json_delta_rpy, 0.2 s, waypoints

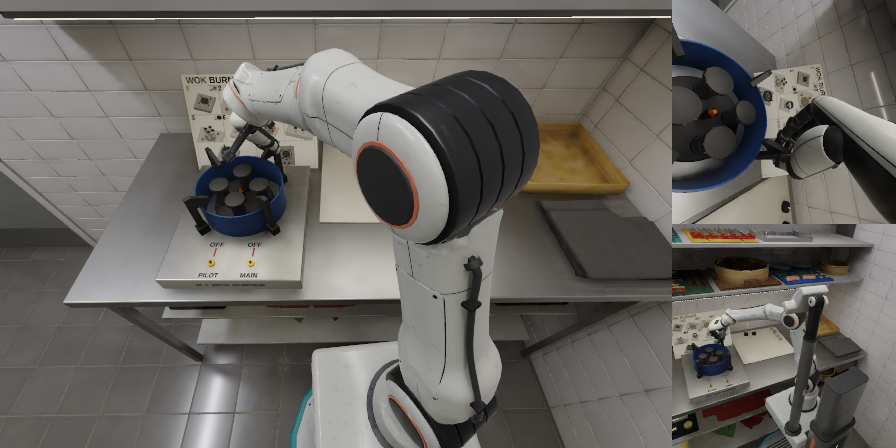R 685 264 202, 31 -33 -89, 75 66 1, 6, tips 21 52 177, 34 79 178, 9 79 178, -15 61 79, -31 60 72. Base. Camera 16 151 711, 60 -6 -80, -10 -100 0

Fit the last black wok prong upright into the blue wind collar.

{"arm": {"position": {"x": 0.2, "y": 0.0, "z": -1.9}, "grip": 0.00, "thumb": {"thumb_x": 2.8, "thumb_y": 27.3, "thumb_z": -10.5}, "index": {"index_x": -2.8, "index_y": -13.7, "index_z": -5.1}, "middle": {"middle_x": -1.4, "middle_y": -13.7, "middle_z": -6.1}, "ring": {"ring_x": -0.3, "ring_y": 0.5, "ring_z": -0.4}, "little": {"little_x": 0.7, "little_y": -0.1, "little_z": 0.0}}, "base": {"forward": 0.1, "left": 0.2, "turn_left": 0.0}}
